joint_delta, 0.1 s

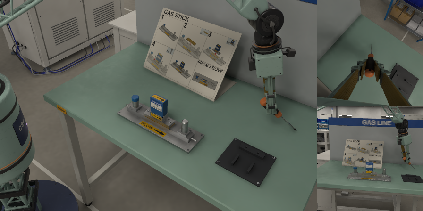R joints 8 55 74 -5 36 15, 1059 -163 993, 25 -9 -96, -33 -94 0, 31. Torso joints 221. Camera 499 -928 1692, 14 76 -63, 98 -18 0

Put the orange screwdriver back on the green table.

R502526469527566478470
